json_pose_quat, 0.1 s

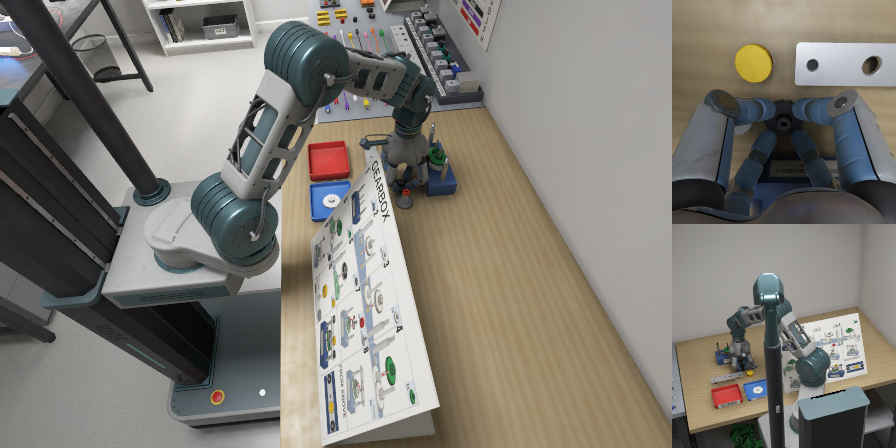R 562 170 873, 0 0 -100, 70 71 0, 31, tips 0 -25 157, 25 0 158, 0 25 158, -25 0 157. Base. Camera 372 -467 1553, 1 61 -80, 99 -9 -5
{"arm": {"position": [0.562, 0.170, 0.873], "rotation": [0.000, -0.381, -0.925, 0.001], "gripper": 0.031, "thumb": [0.000, -0.025, 0.157], "index": [0.025, 0.000, 0.158], "middle": [0.000, 0.025, 0.158], "ring": [-0.025, 0.000, 0.157]}, "base": [0.000, 0.000, 0.000]}

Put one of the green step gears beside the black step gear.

{"arm": {"position": [0.563, 0.170, 0.886], "ring": [-0.026, 0.000, 0.157]}}
